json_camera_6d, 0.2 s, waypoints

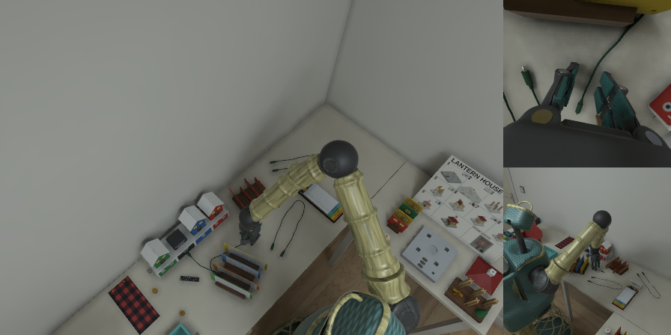R -7 312 1593, 0 50 86, -79 -52 31, 40. Camera 1568, 0 -50 -87
{"arm": {"position": [-0.007, 0.312, 1.593], "rotation": [-0.608, 0.686, -0.399, -0.794, -0.525, 0.307], "gripper": 0.040}}

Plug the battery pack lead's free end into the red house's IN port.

{"arm": {"position": [0.002, 0.293, 1.584], "rotation": [-0.594, 0.701, -0.394, -0.804, -0.513, 0.299], "gripper": 0.040}}
